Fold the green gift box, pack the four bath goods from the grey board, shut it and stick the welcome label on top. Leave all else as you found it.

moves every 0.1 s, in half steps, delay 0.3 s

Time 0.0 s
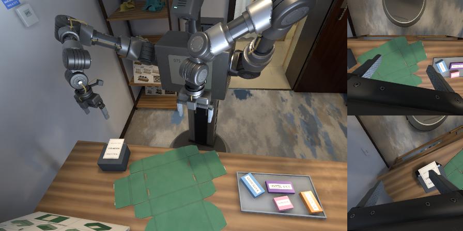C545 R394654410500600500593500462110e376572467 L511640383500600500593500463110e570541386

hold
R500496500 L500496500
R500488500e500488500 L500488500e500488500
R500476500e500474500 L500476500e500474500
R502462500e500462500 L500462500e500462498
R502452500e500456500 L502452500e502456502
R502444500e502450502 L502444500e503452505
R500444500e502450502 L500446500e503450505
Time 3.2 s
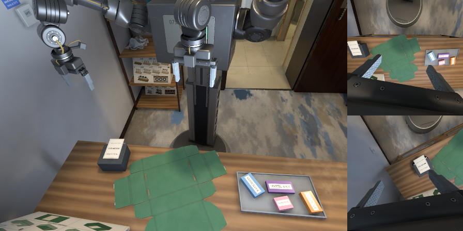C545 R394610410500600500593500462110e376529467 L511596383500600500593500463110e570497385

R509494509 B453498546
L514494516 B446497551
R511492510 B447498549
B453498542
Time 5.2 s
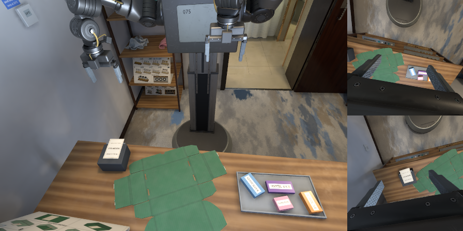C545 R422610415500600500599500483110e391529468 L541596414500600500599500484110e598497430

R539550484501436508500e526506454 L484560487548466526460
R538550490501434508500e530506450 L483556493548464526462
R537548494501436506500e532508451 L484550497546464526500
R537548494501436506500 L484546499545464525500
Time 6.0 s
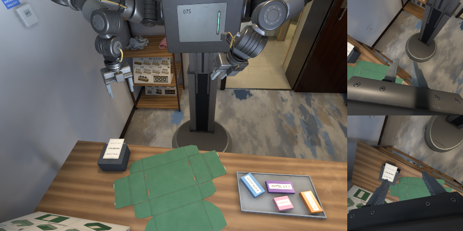C545 R434627412491600498583508555080e400531451 L535615413463582544592524531031e618531403

R538550492501436506500 L485546495546464526500
R536550492501436506500 L482544497546462526500
R536550492501436508500 L485544495546462526500
R538550490501434508500 L486546496545462525500e539620522
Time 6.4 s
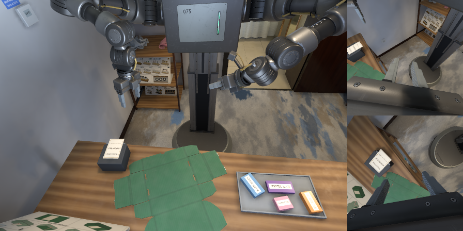C545 R442637410487599494551511585080e405538441 L532625411438557554576524561031e631556399

R538550490501434508500 L487548494544462527500e532624529
R536550490501436506500 L485546495546462528500e525622534
R536550492501436506500e524554467 L485544495546462526500
R538550490501436508500e524558467 L484544497546462526500
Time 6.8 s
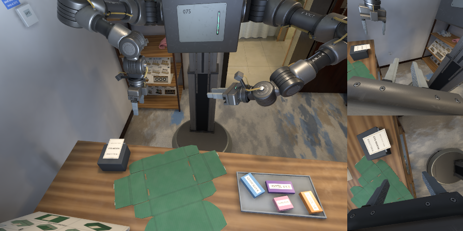C545 R449647408486598489508512599080e412545432 L529634410418528549554512583031e640581401

R536550490501436508500e523554471 L485544495546462526500
R536550490501436508500e526544474 L485546495546462526500
R538550492501436506500e526542478 L485544495545462525500
R538552492501434506500e526544480 L484544497545462525500
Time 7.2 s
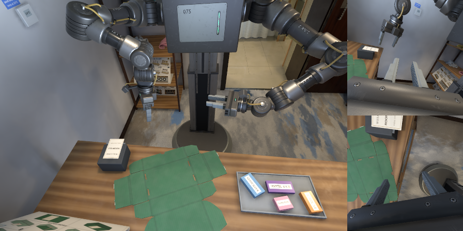C545 R456657406487598484464510593080e417554425 L526643409405500530530491595031e644605408

R536550492501434506500e523542483 L483544495545462525500
R536550490501436508500e525538484 L483544495546462526500
R536548490501438508500 L483544495546460526500
R534544491499442506500e512550490 L485544495546460526500
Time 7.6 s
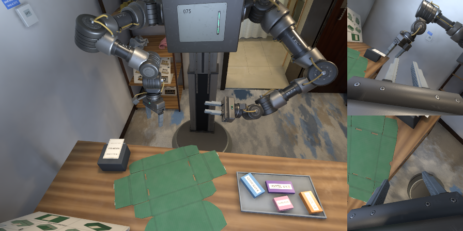C545 R464668404490597480427506568080e422563420 L523652408403478502510464593031e642627420

R527536494499452504500e496552497 L482546497546460526500
R519526497499466504500e498542502 L480546497546460526500
R509514497500482502500e500520500 L478544496545460523500
R504504499 L481546495547460524500
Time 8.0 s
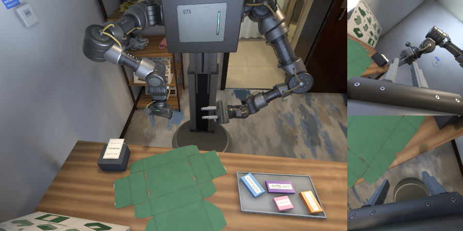C545 R471677402494597477405502532080e427571417 L521661407411467468496437578031e634647436

L481548495547460522500
L479552495547460522500
L479552493545460519500
L479554493545460519500
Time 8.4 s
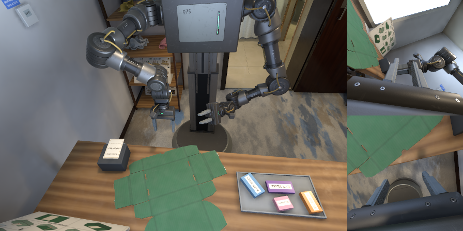C545 R473681401496597476401500516080e427577417 L517670406430469436490415552031e621662454

L479558491544462517500
R500500500 L481564491538468516500
L486574486525478510500
L489582482513488506500
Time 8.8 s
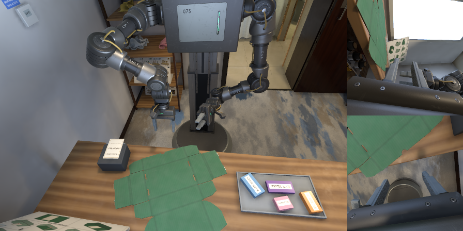C545 R473681401496597476401500516080e427577417 L514681405454485413494402520031e603669472

L493572483506496501500
L496554487
L497528493
L498510498
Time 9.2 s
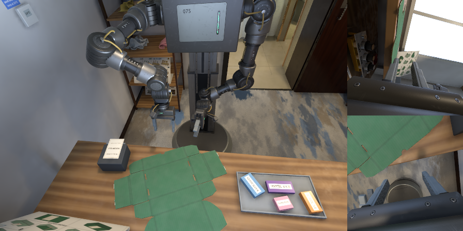C545 R473681401496597476401500516080e427577417 L511695402470499405500400501031e586670480

hold
hold
L495500481
L490500462
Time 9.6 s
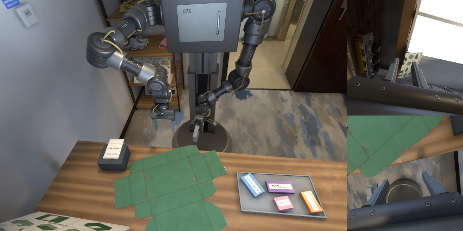C545 R473681401496597476401500516080e427577417 L510703401470500405500400500031e581670480

L488500449
L488502451
L487500455
L488500462
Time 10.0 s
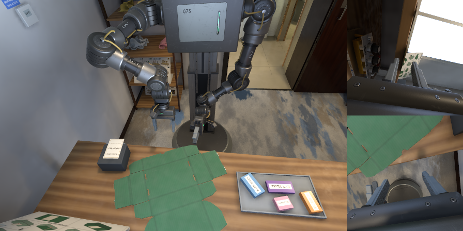C545 R473681401496597476401500516080e427577417 L509703397470500405500400500031e580670478

L494500477
hold
hold
L500498500500498500470
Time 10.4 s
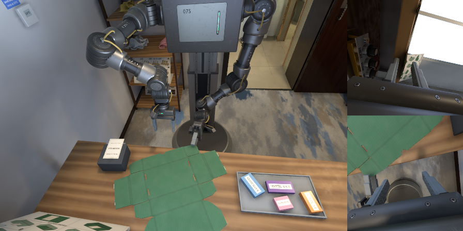C545 R473681401496597476401500516080e427577417 L507703388470500405500400500031e576668472

L500500500
hold
hold
hold
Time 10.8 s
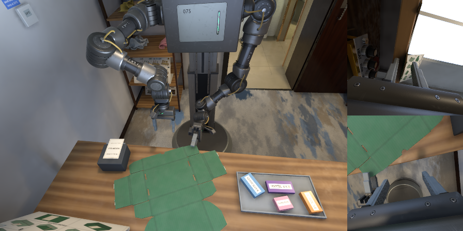C545 R473681401496597476401500516080e427577417 L507703387470500405500400500031e575668472

hold
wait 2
L514498512500498500500
L531498523500494500500e526508512
L543498525
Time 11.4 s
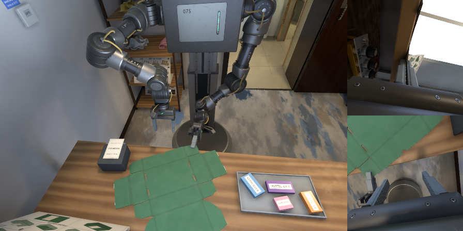C545 R473681401496597476401500516080e427577417 L506703387471500404500400500002e574668472

L545498519
L546500516500504502500
L546500514500508500500
L546500516500512500500
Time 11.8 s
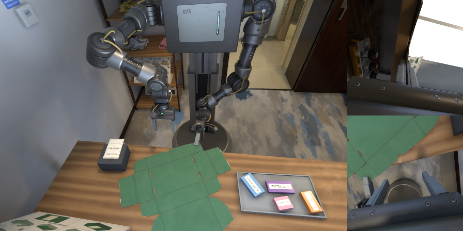C545 R473681401496597476401500516080e427577417 L512703391473501404499400500002e579669474

L546500518498514500500
L545500523498514502500
L542500527500516500500
L538498530500518500500
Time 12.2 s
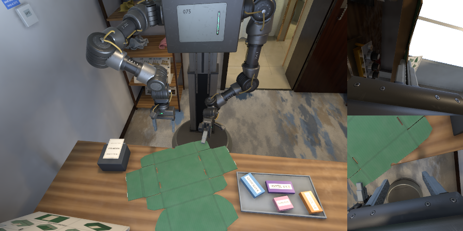C545 R473681401496597476401500516080e427577417 L520703393469501405500400499002e592670474

L536500530500520500500
L532500529498518502500
L528500527498516500500
L516498517500510500500
